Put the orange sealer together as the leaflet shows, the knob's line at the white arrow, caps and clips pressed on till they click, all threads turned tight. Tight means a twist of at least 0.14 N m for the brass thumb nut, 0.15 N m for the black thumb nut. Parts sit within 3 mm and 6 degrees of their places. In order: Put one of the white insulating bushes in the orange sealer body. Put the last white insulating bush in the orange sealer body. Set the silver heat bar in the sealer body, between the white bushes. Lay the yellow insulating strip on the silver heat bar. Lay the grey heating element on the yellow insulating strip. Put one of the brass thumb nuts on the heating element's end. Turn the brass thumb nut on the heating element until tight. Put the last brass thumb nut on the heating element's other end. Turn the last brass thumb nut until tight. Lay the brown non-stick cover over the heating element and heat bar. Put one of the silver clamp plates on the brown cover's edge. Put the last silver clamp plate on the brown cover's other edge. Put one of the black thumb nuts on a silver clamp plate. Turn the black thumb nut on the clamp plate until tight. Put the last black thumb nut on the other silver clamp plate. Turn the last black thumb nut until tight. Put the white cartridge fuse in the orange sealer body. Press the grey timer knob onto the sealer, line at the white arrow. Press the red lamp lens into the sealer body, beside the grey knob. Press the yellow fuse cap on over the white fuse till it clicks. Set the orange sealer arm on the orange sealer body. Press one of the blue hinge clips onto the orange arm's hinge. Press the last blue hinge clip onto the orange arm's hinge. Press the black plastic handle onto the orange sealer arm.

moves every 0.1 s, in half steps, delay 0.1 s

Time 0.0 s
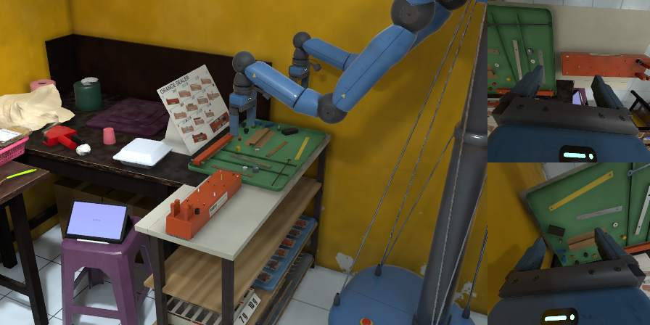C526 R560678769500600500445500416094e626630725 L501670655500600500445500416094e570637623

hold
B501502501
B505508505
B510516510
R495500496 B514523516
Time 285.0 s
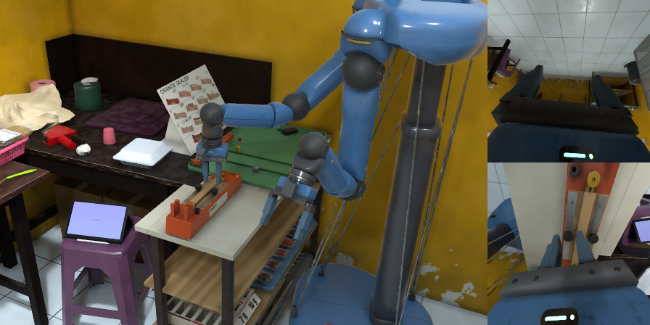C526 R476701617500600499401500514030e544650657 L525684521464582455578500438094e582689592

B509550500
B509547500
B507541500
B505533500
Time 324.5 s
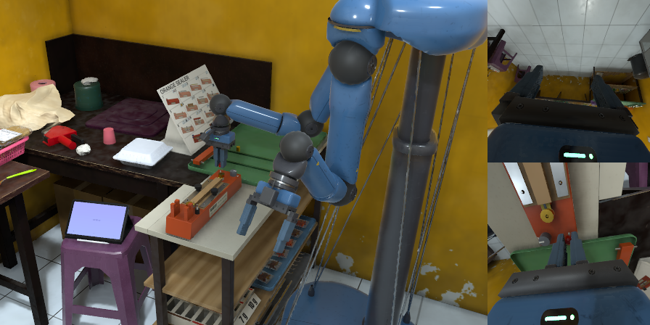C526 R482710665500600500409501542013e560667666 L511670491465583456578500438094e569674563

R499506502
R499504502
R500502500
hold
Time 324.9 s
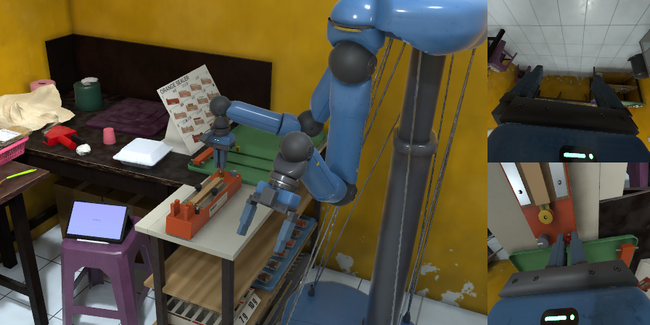C526 R482711665500600500409500542013e560667666 L511670491465583456578500438094e569674563

R502500501500498500500
hold
R500500500
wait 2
R500504500
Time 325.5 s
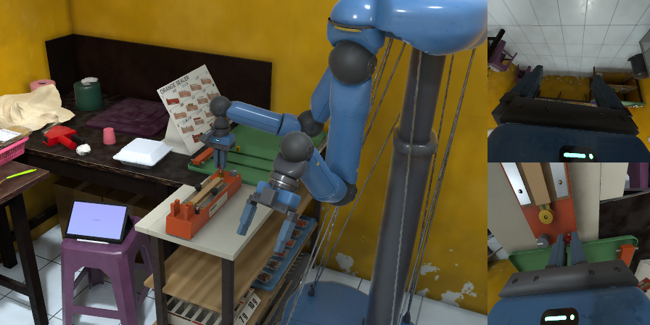C526 R482712665500600500409500542013e560667666 L511670491465583456578500438094e569674563

R500510500499502502500
R500512500
R500512500
R502512501
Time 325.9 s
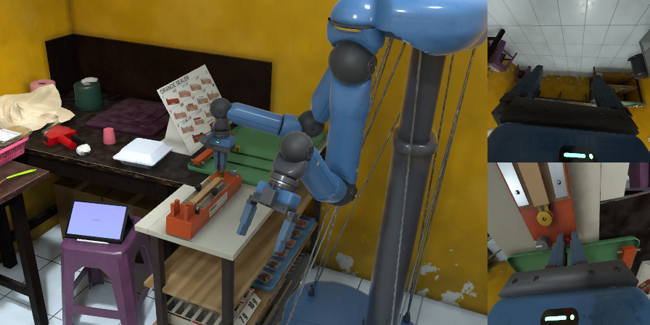C526 R482714665499600499409500542013e561668666 L511670491465583456578500438094e569674563

R502510501
R500508500
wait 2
R500508500
R500512500
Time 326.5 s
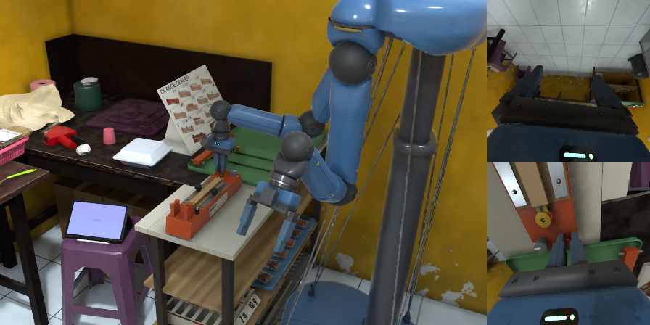C526 R482715665499600499409500542013e561668666 L511670491465583456578500438094e569674563

R500518500
R500522500
L496500501
R500520500501500498500
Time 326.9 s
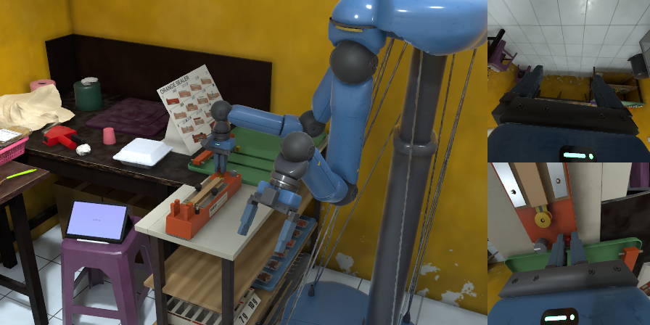C526 R482716665499600500409499542013e561668666 L511670490464582456578501438094e569674563

R500514500
R500506500
R500498500
R500494500
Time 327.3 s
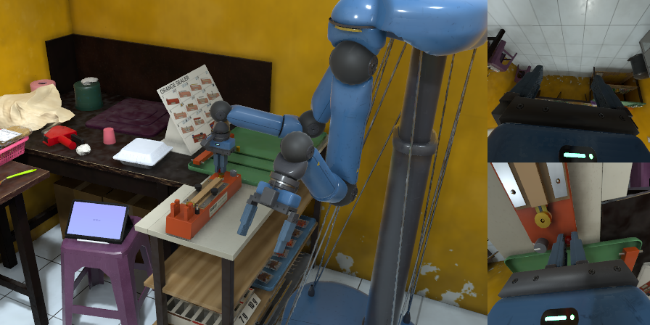C526 R482716665500600500409500542013e561668666 L511670490465583456578500438094e569674563

R501492498
hold
hold
R500492500500500500510
R500492500500500500507
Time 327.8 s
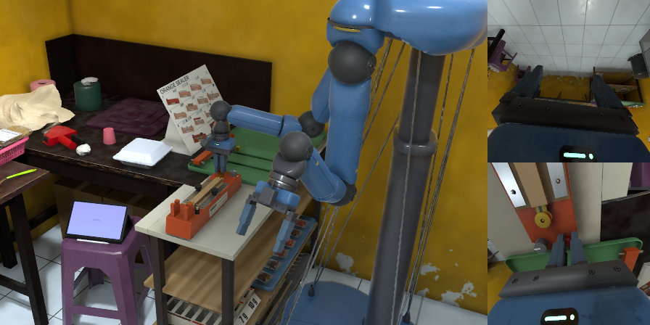C526 R482716665500600500409500542013e561668666 L510670491465583456578500438094e569674563

hold
hold
hold
hold
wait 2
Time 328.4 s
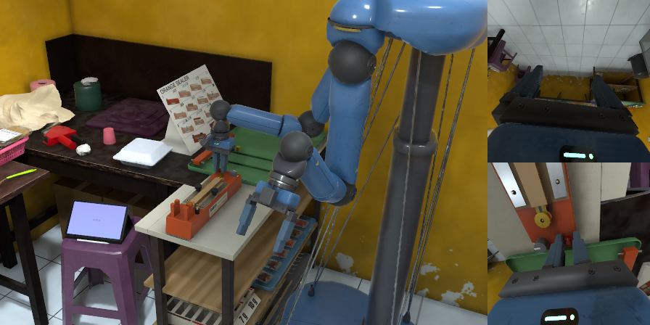C526 R482715665499600500409500542020e561668666 L510670491465583456578500438094e569674563

hold
hold
hold
hold
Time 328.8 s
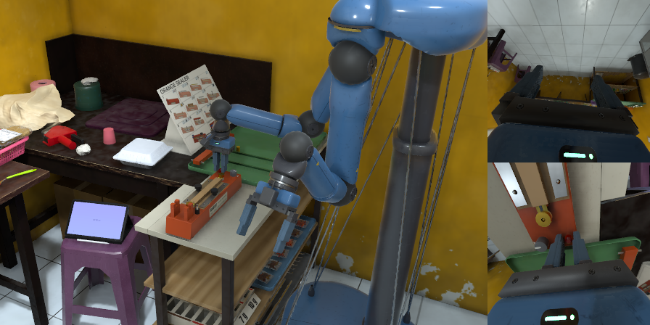C526 R482715665500600500409500542020e561668666 L511670491465583456578500438094e569674563

hold
R502480501
R503464509
R508470540
R514486574500500500508
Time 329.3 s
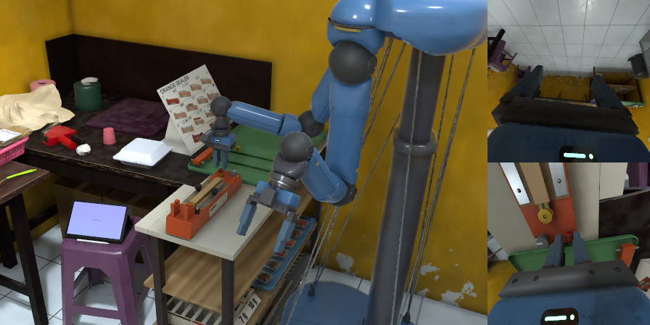C526 R482711666499600500409500542020e561668666 L511670490465583456578500438094e569674563

R519498592
R521506599
R520510601
R520510601
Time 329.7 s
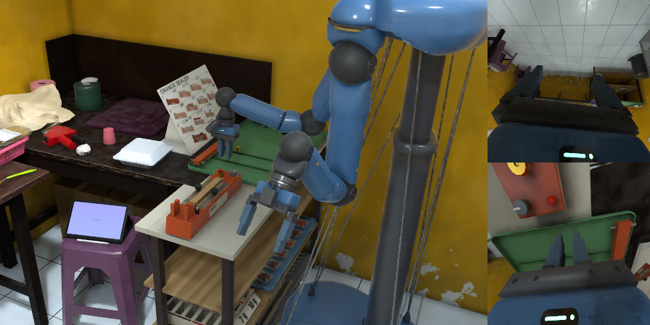C526 R486710685499600500409500542024e563668672 L511670491465583456578500438094e569674563

R520510601
R519512598
R521514599
R520514601
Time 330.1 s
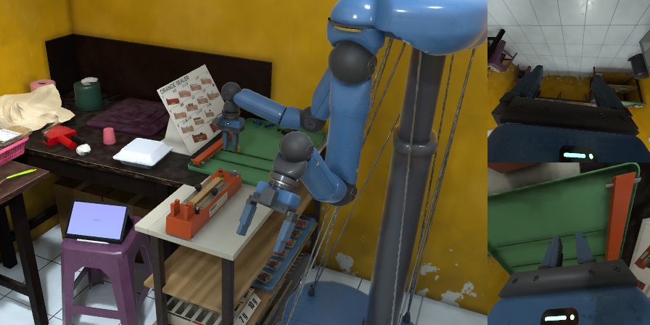C526 R490712707499600499409500542028e564668679 L511670490465583456578500438094e569674563

R519514598
R518512594
R517512583
R513510569
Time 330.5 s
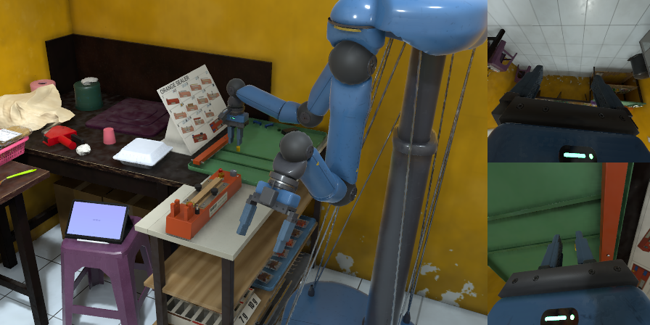C526 R495716729500600499409500542028e562666687 L511670491465583456578500438094e569674563

R511508552
R506504533
R503506516
R501508504
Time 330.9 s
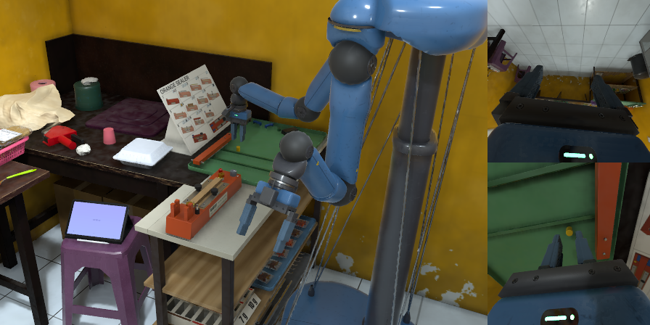C526 R497718741499600499409500542028e561663693 L511670491465583456578500438094e569674563

R500508500500502500500
R500506500
R500504500
R500504500
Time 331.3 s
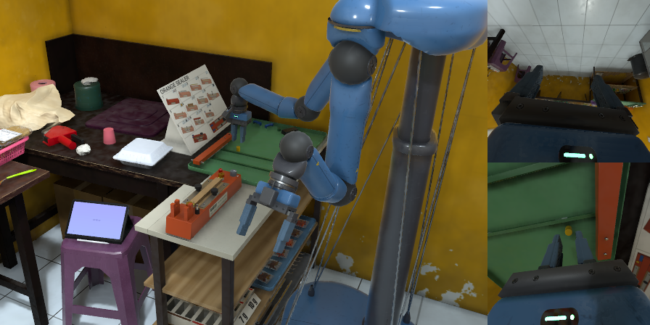C526 R498719742500600499410500543028e561663693 L511670490465583456578500438094e569674563

hold
hold
hold
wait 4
R501514498
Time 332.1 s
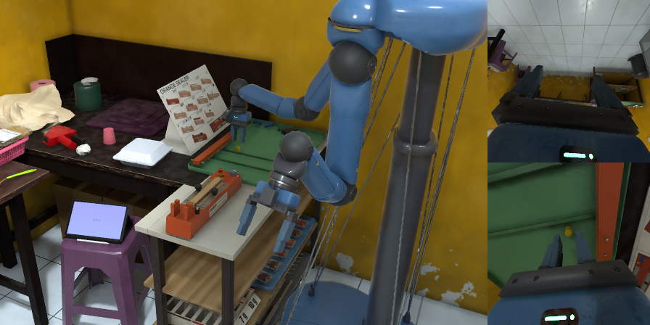C526 R497720742500600500410500543028e561663693 L511670491465583456578500438094e569674563

R501528498503498499500
R501530498
R499526497500500500500
R500522500
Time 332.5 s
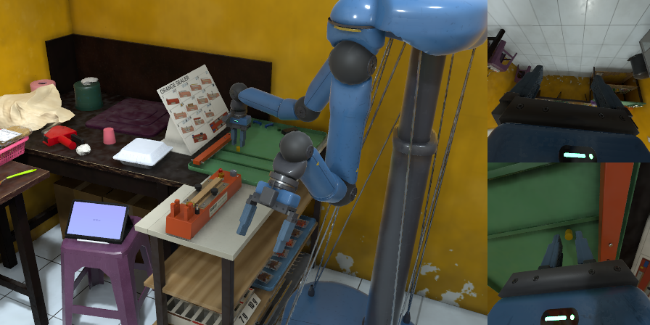C526 R497725741500600501409500542028e561663692 L511670491465583456578500438094e569674563

R500516500
R500508500
hold
R500500500
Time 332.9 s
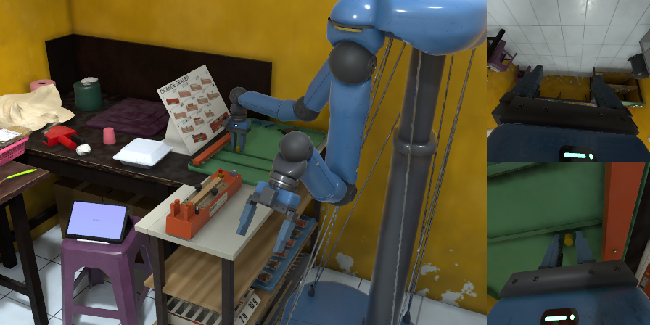C526 R497729741500600500410500543028e561663693 L511670491465583456578500438094e569674563

R500500500500500500472
hold
hold
hold
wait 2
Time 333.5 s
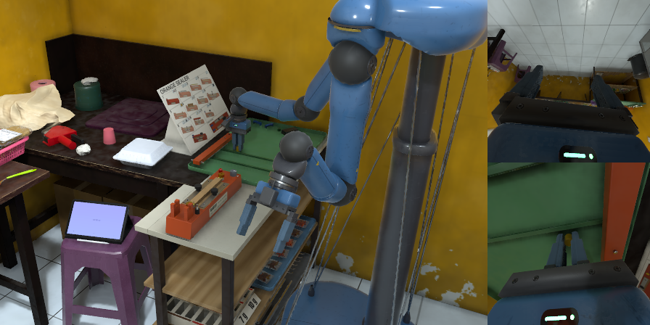C526 R497729741500600500410500543015e561663693 L511670491465583456578500438094e569674563

hold
hold
R501478498
R499456491
R493446462
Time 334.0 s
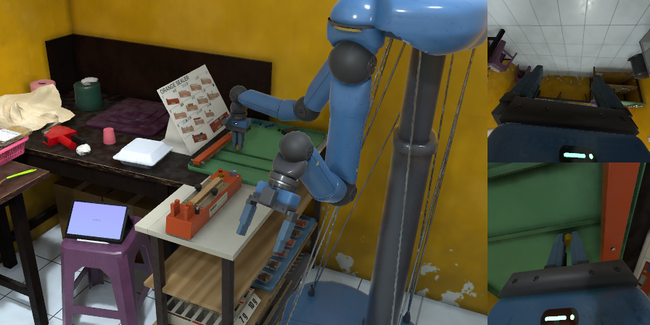C526 R497725741500600500410500543015e561663692 L511670491465583456578500438094e569674563

R487446431
R482454412
R480462403
R480472399
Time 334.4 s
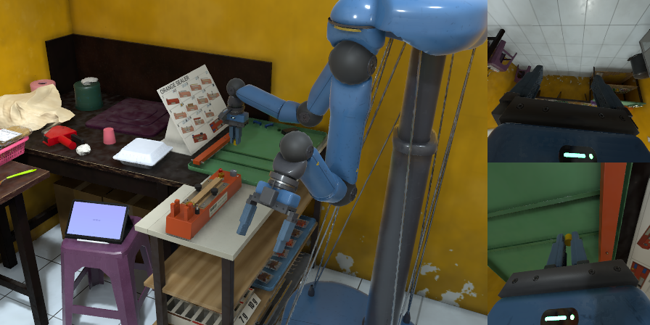C526 R494714726500600501410500543015e562666686 L511670490465583456578500438094e569674563

R479476397
R479478397
R479480397
R479482397
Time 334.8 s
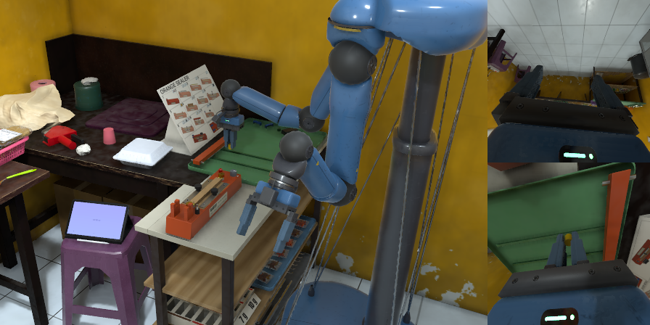C526 R489709703500600501410500543015e563668678 L511670491465583456578500438094e569674563

R479484397
R479486397
R479486397
R479486397
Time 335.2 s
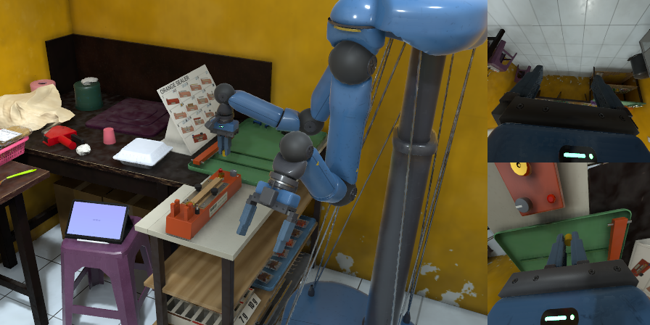C526 R484705680500600501410500543015e561668671 L511670491465583456578500438094e569674563

R479488397
R479488397
R479490397
R479490397
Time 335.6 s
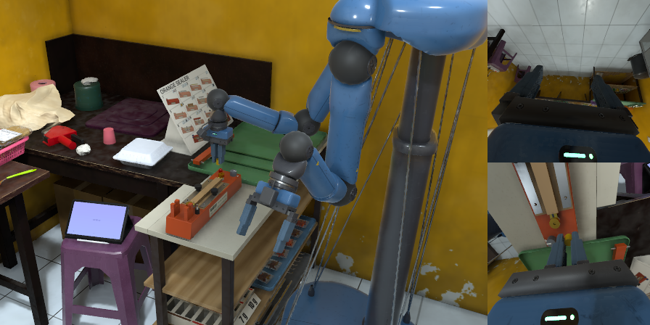C526 R480703656500600501410500543015e557666664 L511670491465583456578500438094e569674563

R479490397
R479490397499498502500
R479492397
R479492397
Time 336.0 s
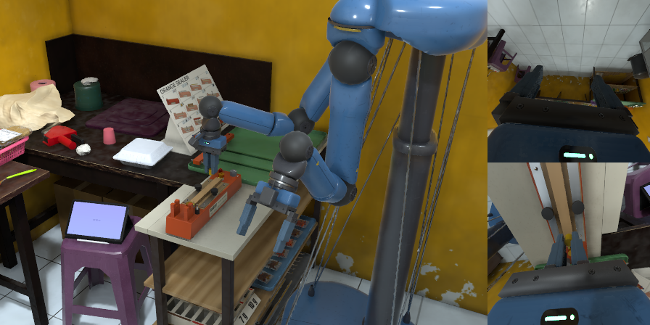C526 R475701633500600501409500542015e550662655 L511670491465583456578500438094e569674563

R477494396
R478494398
R479496401
R482498410
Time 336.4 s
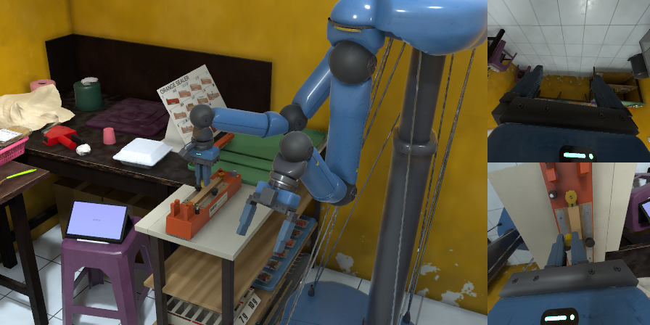C526 R470700610500600501409500542015e543654644 L511670490465583456578500438094e569674563

R484500426
R487502448
R492504466
R497508484
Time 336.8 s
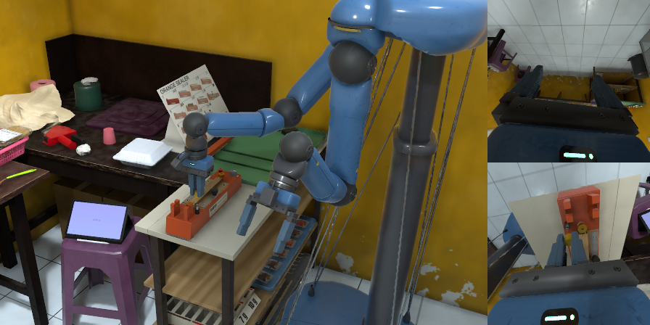C526 R466700595500600501409500542015e537645634 L511670490465583456578500438094e569674563

R499510497
R500508500
R502508501
R502508501
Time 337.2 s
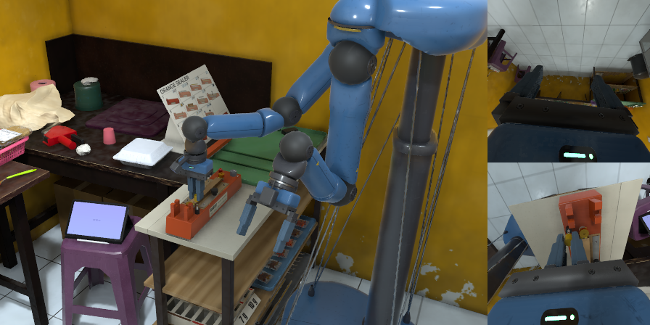C526 R466702594500600501409500542015e536644633 L511670491465583456578500438094e569674563

hold
R499502502
hold
R500500500
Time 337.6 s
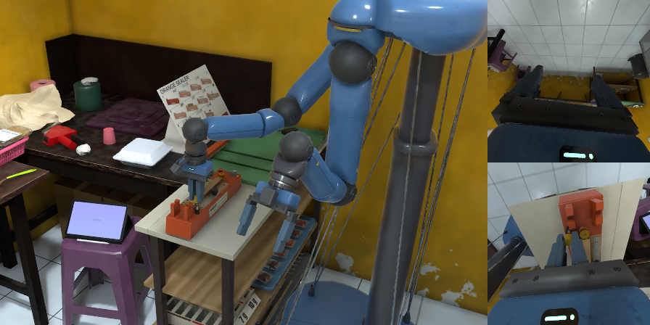C526 R466704594500600501409500542015e536644633 L511670490465583456578500438094e569674563

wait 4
R500504500498500499500
R501508503
R501510503
R500512500
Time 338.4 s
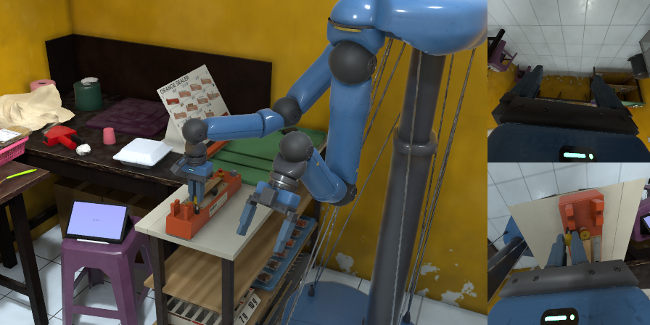C526 R466704594500600500409500542015e536645634 L511670490465583456578500438094e569674563

R500514500
R502516501
R500518500
R500518500
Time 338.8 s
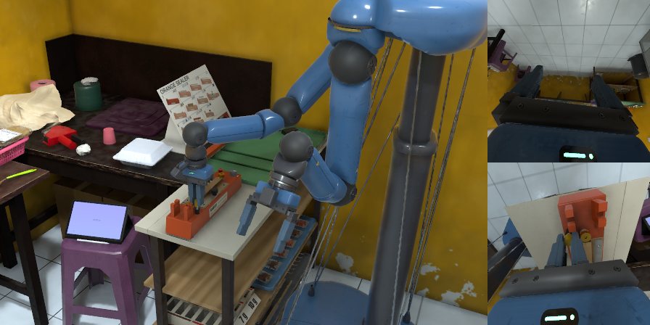C526 R466708594500600500409500542015e536645634 L511670490465583456578500438094e569674563

hold
hold
hold
R500506500
R500510500
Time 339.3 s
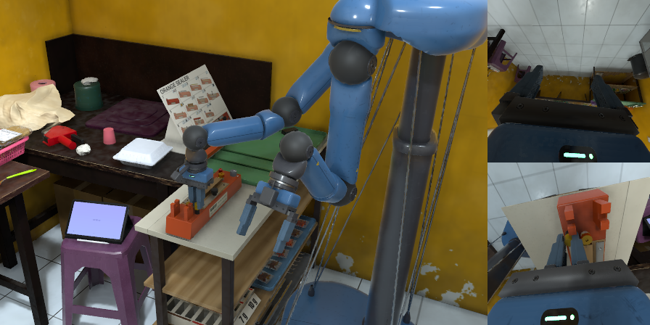C526 R466710594500600500409500542015e536644633 L511670491465583456578500438094e569674563

R502514501
R502516501
R500516500
R500514500
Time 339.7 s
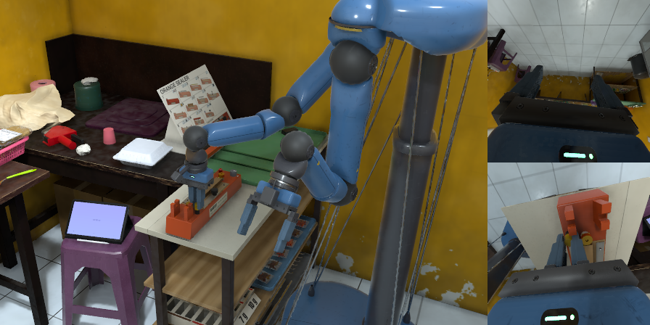C526 R466710594500600500409500542015e536644633 L511669491464582456578500438094e569674563

R500510500
R500504500
R500498500
R500492500
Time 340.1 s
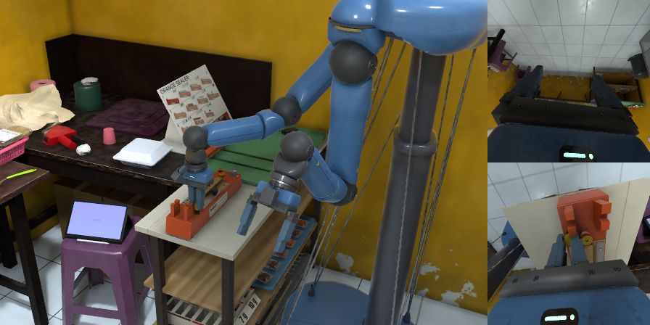C526 R466710594500600500409500542015e536644633 L511670491465583456578500438094e569674563

hold
hold
hold
R500492500500500500510
R500492500500500500507
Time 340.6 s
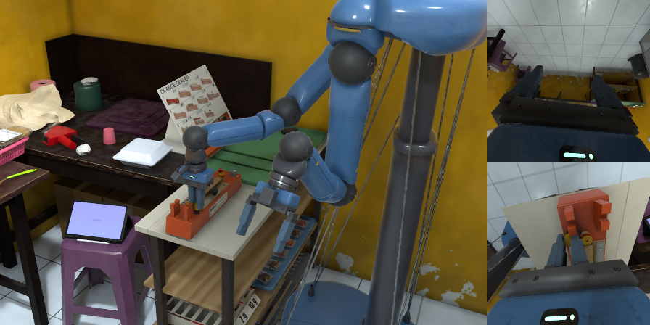C526 R466710594500600500409500542015e536645633 L510670490465583456578500438094e569674563

hold
hold
R502494501
hold
